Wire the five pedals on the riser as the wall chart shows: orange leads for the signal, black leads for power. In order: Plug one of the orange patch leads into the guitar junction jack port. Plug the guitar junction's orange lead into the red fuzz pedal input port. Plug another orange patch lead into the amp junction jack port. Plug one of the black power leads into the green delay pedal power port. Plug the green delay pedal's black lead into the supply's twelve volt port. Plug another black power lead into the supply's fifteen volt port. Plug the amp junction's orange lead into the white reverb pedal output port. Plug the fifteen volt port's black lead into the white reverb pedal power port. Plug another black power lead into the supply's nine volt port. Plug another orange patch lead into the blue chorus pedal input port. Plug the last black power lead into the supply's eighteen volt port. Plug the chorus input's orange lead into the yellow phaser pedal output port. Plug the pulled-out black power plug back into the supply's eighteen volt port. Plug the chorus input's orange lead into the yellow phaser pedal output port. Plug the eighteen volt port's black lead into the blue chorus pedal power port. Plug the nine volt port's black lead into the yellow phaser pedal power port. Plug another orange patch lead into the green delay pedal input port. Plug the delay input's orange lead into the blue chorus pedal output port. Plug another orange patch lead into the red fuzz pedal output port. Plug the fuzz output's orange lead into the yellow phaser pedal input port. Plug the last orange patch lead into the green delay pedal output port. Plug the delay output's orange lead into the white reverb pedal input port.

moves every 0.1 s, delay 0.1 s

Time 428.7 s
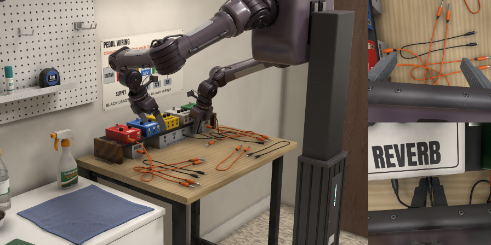C516 R510674813476595520563500578010e601583799 L471638718537588529562500422110e486560639

R493498505
R493498506
hold
R493498505
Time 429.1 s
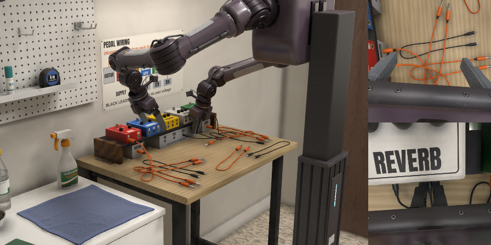C516 R510674813477595519563499578010e600583799 L471637718537588529562500422110e486560639

R495499503
R498499501
R500499499
R502499498500500501500
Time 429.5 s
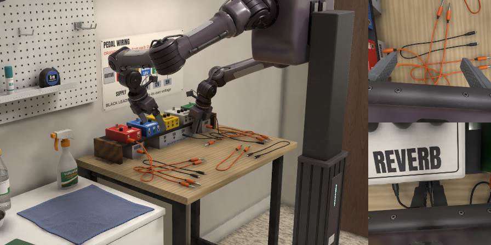C516 R510674813476595520563500578010e602583800 L471638718537588529562500422110e486560639

hold
hold
R502499498500500501510
R502499498500500501508
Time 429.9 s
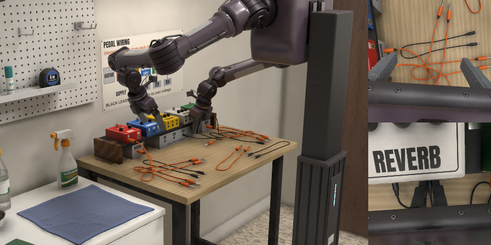C516 R510674813476595520563500577010e603584800 L471638718537588529562500422110e486559639

hold
R502499499
hold
R501495500500499500500
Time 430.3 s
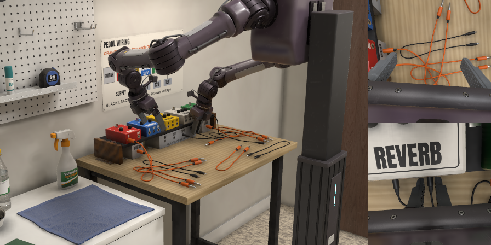C516 R510674812475595520563500577018e603584800 L471638718537588529562500422110e486559639

R502489499500496500500
R506485496500489500500
R510483492500480500508
R513486488499470500500
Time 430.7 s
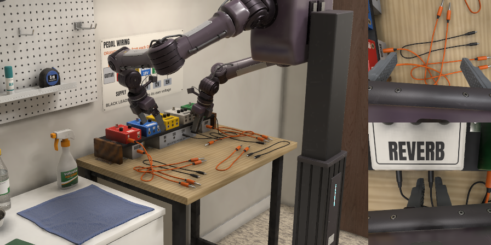C516 R512668810472595516549500587018e607582803 L471638718537588529562500422110e486559639

R516492485499462500500e511485518
R518497483500458500500
R518499483500456500500
R519500482500456500500
